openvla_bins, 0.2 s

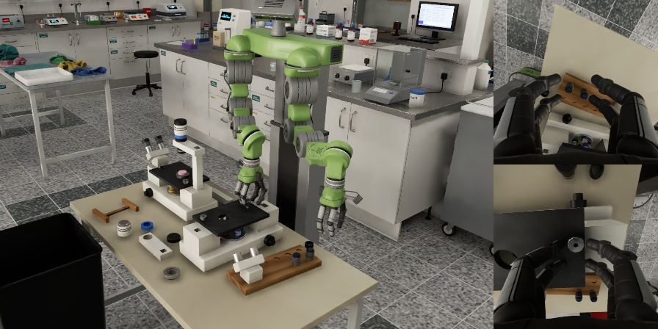R 14 138 1774, -2 92 39, 81 -22 55, 30, tips 18 -23 147, 18 23 147, -18 23 147, -18 -23 147. L 274 204 1552, -2 92 39, -53 32 -78, 45, tips 19 31 146, 18 -30 147, -18 -31 146, -18 30 147. Base. Camera 976, 2 -92 -39

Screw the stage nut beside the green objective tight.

132 126 132 130 47 93 62 128 128 128 128 128 128 128 128 128 128 128 128 128 128 128 128 128 128 91 128 128 128 128 128 128 128 128 128 128 128 128 128 128 128
